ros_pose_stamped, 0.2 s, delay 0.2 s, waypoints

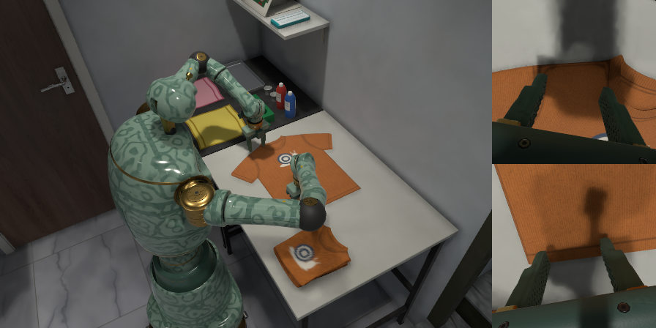R 476 -186 845, 0 0 -100, 100 8 0, 56. L 481 195 841, -1 0 -100, 100 8 -1, 58. Base. Camera -41 -961 1990, 26 66 -70, 89 -44 -8
right_pose: {position: {x: 0.4762, y: -0.1855, z: 0.8446}, orientation: {x: -0.679, y: -0.734, z: 0.001, w: 0.002}}
right_gripper: {position: 0.0557}
left_pose: {position: {x: 0.4806, y: 0.1951, z: 0.8412}, orientation: {x: -0.680, y: -0.733, z: 0.004, w: 0.003}}
left_gripper: {position: 0.0580}
base: {forward: 0.0000, left: 0.0000, turn_left: 0.000}

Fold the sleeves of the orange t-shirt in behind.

right_pose: {position: {x: 0.4831, y: -0.1937, z: 0.8385}, orientation: {x: -0.705, y: -0.710, z: 0.001, w: 0.002}}
left_pose: {position: {x: 0.4826, y: 0.1889, z: 0.8346}, orientation: {x: -0.708, y: -0.706, z: 0.004, w: 0.003}}
left_gripper: {position: 0.0550}
base: {forward: 0.0002, left: 0.0003, turn_left: 0.000}
